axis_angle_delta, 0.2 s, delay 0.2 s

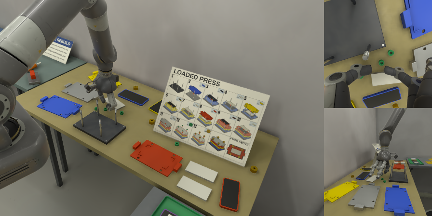R 569 288 43, 1 9 -100, 11 99 9, 28, tips 0 -27 158, 30 125 157, 0 25 160, -30 125 157. Base. Camera 0 -615 794, 59 55 -58, 72 -69 7

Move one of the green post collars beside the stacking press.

position: 0.3 0.8 0.0; rotation: 0.00 0.00 1.00 14.6; gripper: 2.8; thumb: 0.0 0.0 0.0; index: 0.0 0.0 0.0; middle: 0.0 0.0 0.0; ring: 0.0 0.0 0.0
